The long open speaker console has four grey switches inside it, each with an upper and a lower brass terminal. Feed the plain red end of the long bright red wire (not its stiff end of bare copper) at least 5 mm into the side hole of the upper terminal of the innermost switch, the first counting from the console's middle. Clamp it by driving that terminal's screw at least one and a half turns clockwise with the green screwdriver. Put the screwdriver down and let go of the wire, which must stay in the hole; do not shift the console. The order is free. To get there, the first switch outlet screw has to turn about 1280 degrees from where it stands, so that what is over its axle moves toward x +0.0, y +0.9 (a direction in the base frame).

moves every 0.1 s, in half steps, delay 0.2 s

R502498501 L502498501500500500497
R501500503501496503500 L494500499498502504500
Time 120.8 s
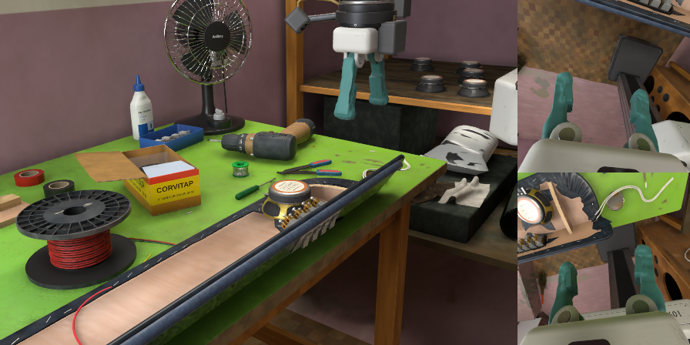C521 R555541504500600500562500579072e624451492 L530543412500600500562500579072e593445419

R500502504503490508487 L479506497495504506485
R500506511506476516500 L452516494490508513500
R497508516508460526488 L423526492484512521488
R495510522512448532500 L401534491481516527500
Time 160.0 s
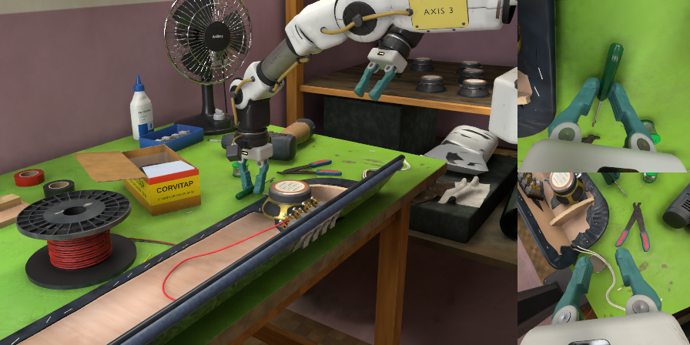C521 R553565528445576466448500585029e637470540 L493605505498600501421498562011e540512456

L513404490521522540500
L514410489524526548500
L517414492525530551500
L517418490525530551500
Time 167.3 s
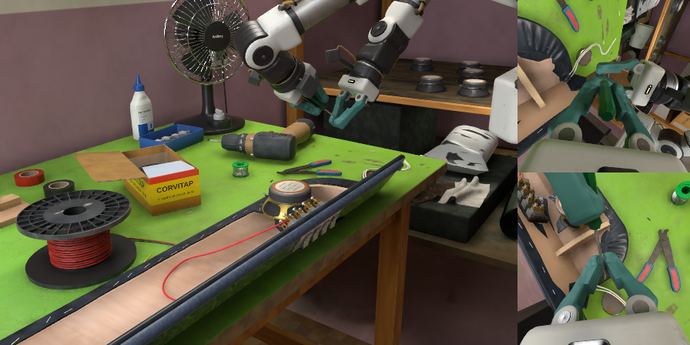C521 R535575508446577465447500585000e617479537 L527564504562564545555423534011e566495477

L503498499
L503498497498502499500
hold
hold
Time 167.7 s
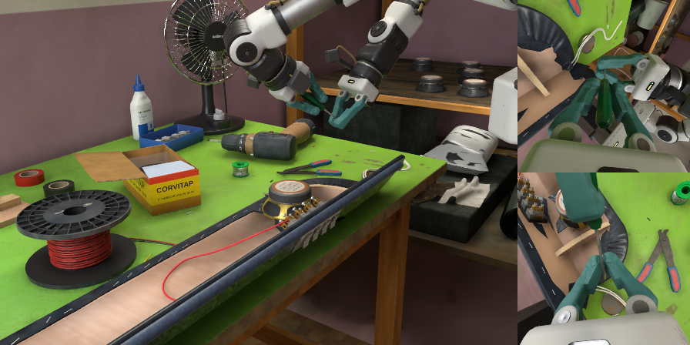C521 R535575508446577465447500585000e617479537 L527564504568564535555423534011e563497476

R501498498502500501522
hold
hold
R503498499
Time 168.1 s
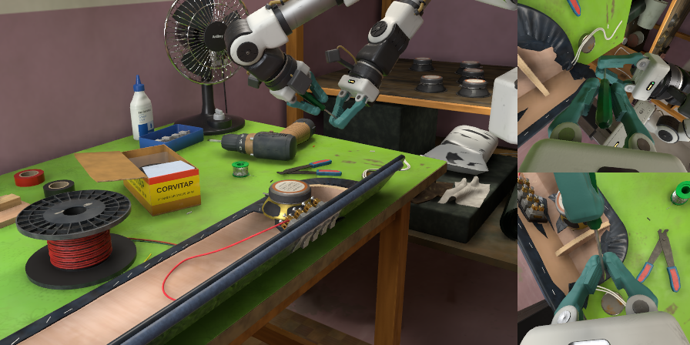C521 R535575508446577466447500585006e617479536 L527564504568564535555424534011e563497476

hold
hold
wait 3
Re501508507
hold
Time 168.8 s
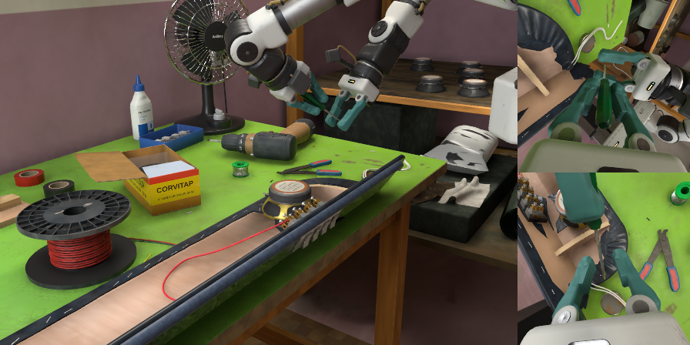C521 R535575508446577466447500585022e617479536 L527564504568564535555424534011e563497476

Re507514514
hold
Re508516517
R503496499
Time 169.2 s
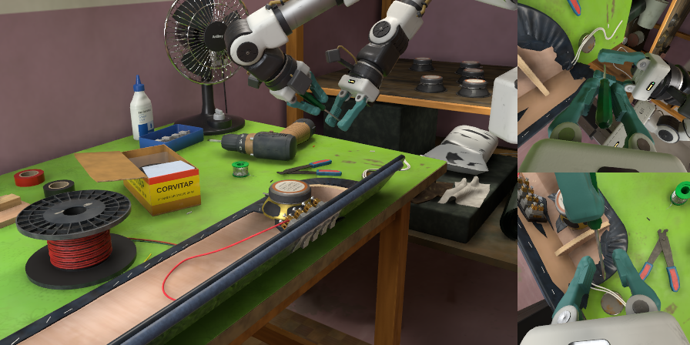C521 R535575508446577466447500585022e618480538 L527564504568564535555424534011e563497476

R507490503
R515480507
R523468512
R530462511498500499500
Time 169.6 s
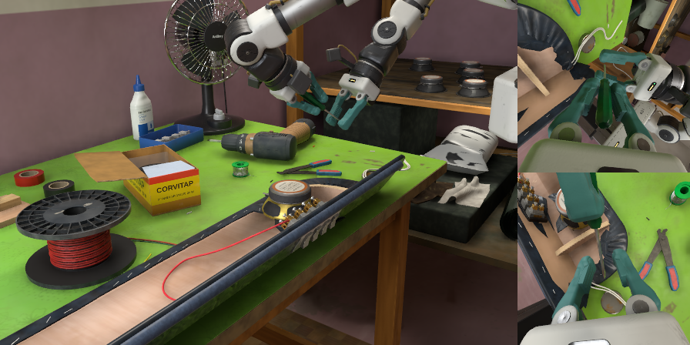C521 R536573509446577466447500585022e621480540 L527564504568564535555424534011e563497476

R536460507496502500500
R542464495493502501500 L500496496499502502500
R548470476488502503500 L492496483499508506500e487492490
R551476459484502506500 L482492466498518510500e481486483
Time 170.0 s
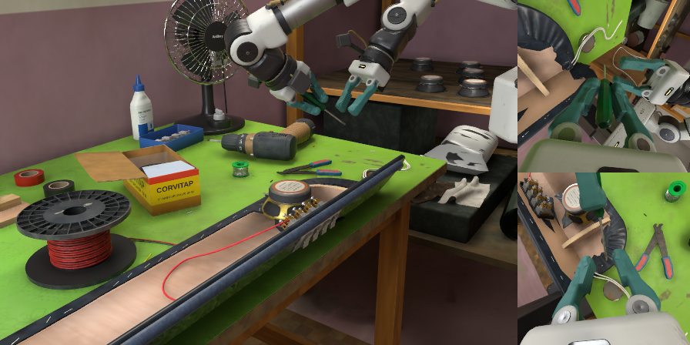C521 R542566510445576465448501585022e629475541 L527564504568564534555424534011e563497476

R546482446482504507500 L472490441494532517500e473482477
R532486438480504506500 L462488424492542523500e482486481
R508494424478504505500 L456488412492546527500
R485498416480502506500 L455490410493546525500
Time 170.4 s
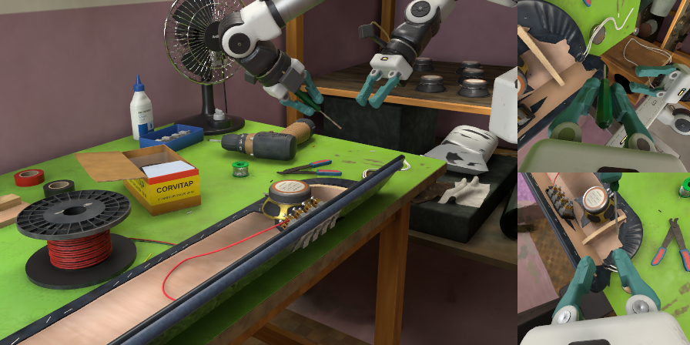C521 R551563501441569458450509586022e637476545 L522562494566572521567430525011e560493472

R472502411480502506500 L455496410495546522500
R470502410480504506500 L458502409495548515500
R470502410480504506500 L459506410496546514500
R469500407480504506500 L457510411498546510500
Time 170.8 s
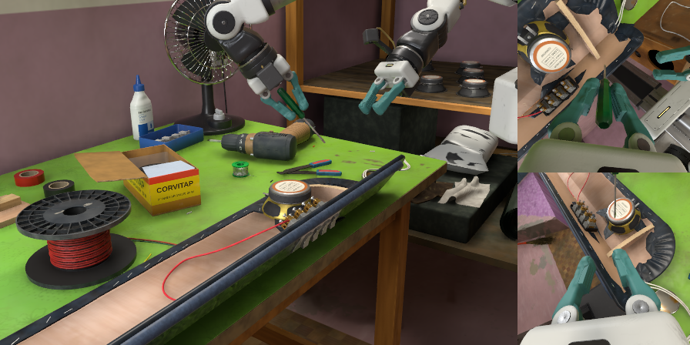C521 R547563485438561451451519585022e630483546 L513561478559581500581442504011e558493471

R468500409480504506500e439554490 L454520416496544505500
R469502412478506505500e443558490 L449530422495544498500
R467504422475506506500 L449540427493544492500
R466504430472506509500 L451542432493542490500
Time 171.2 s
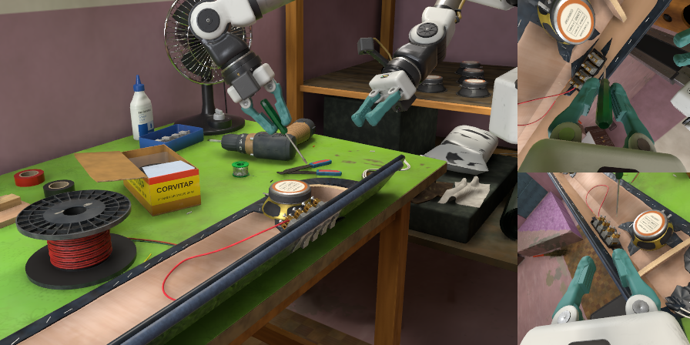C521 R540563468434552445453528583022e619493545 L504565462553583482581444482011e552498468

R463504440469506510500 L460540447492538490500
R463504446469506510500 L470536465492530490500
R463504451469506510500 L483534488490524489500
R463504451467506509500 L493530501490516489500
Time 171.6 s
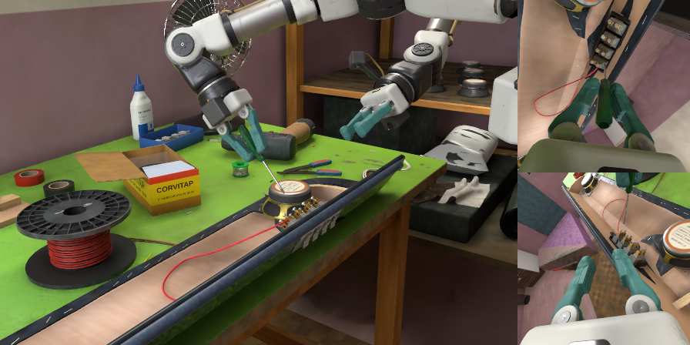C521 R532565455429535439454543578022e613513544 L495573451553577463569436465011e544509461

R464504449467508509500 L499522508492512490500
R464504453469508510500 L502514505494506493500
R472506464476506509500 L504506502497504497500
R483504475482504505500
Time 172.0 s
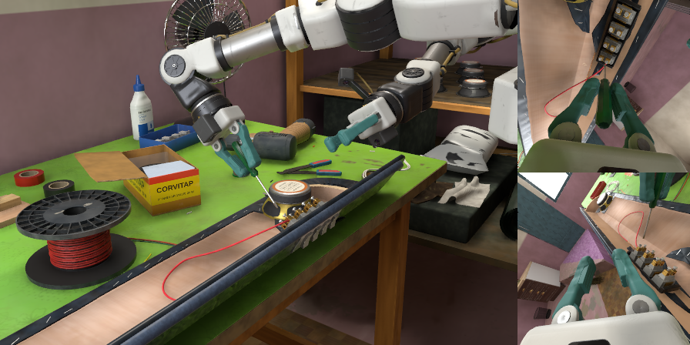C521 R525565447425520437454554571022e612535539 L494577453554571455562431464011e540519455

R494502489
hold
hold
hold
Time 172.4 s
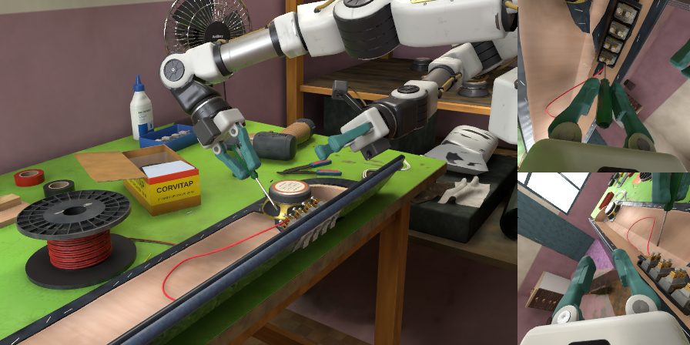C521 R523566444424513437454558567022e613544534 L494578452554571455562430464011e540520454

hold
L506496501
L508494501
hold
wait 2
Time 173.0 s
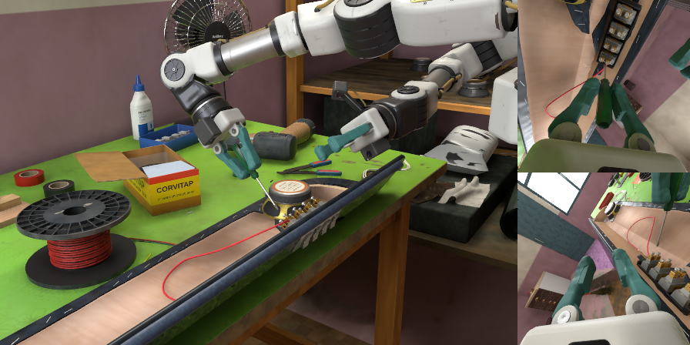C521 R523566444424513437454558567022e613544534 L494578453554571455562430464011e540519455

L503498497519524482500
L504498495540550465500
L506498496554568454500
L508496497555570455500
